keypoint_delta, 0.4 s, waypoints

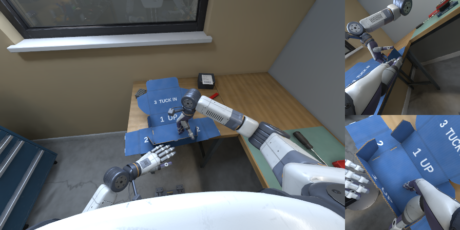R 72 587 326, 27 77 -58, -47 63 62, 96, tips 15 -12 123, 21 106 124, 4 108 124, -12 111 120, -28 102 104. L -65 640 183, 26 94 22, -75 34 -57, 30, tips 56 -104 74, 27 -144 96, 5 -154 102, -18 -144 98, -38 -122 86. Base. Head -7 52. Camera 1502, 0 79 62, 100 0 0

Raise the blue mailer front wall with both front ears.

R500518503503487495503496485t500500500i500500500m499517496r498515494l499502499 L492502509506497500500500494t500500500i500500500m499500500r500500500l496498497 B500500500
